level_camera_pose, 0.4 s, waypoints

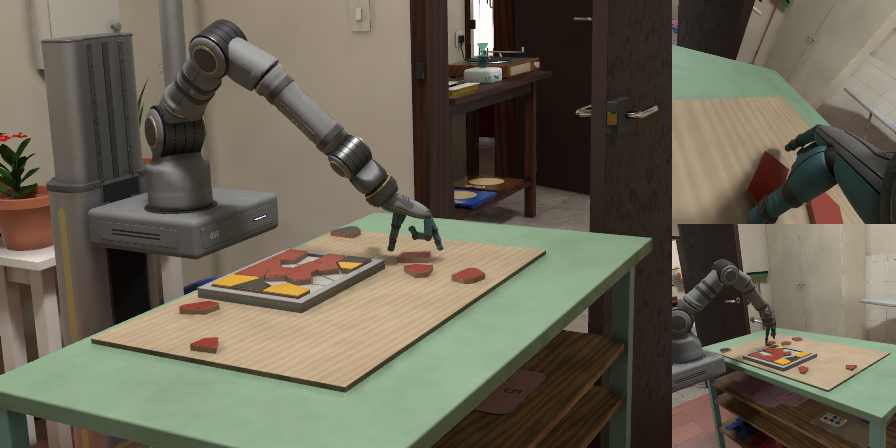R 129 514 1944, 6 98 19, 98 -2 -17, 55, tips 13 -7 104, 13 85 105, 6 37 62. Base. Camera 552, -1 23 97, 100 4 0
R532628736506598519598498483055t500500500i500500500m500500500 B500500500

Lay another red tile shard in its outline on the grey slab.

R532633736506598519598498482035t500514500i500487500
